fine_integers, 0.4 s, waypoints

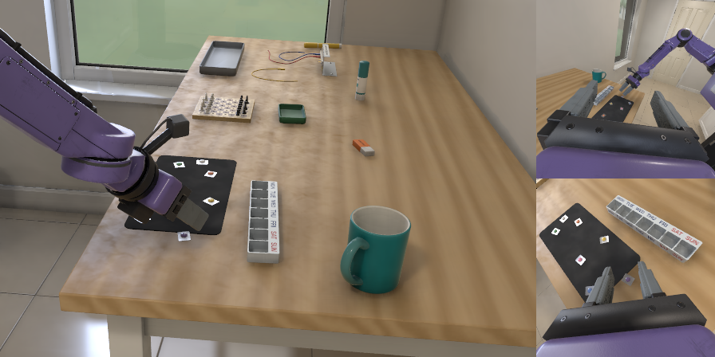R 604 -67 43, 47 53 -71, 73 -68 -3, 44. L 516 325 301, 27 -96 -7, -96 -26 -2, 94. Camera 641 -847 499, 9 89 -45, 100 -8 6
60415,-6664,4324,-24282,-10330,-9789,4374,51590,32511,30083,14551,-11333,13799,9400

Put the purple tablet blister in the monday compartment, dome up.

60424,-6610,3302,-24285,-10328,-9770,2121,51578,32530,30086,14550,-11332,13800,9400
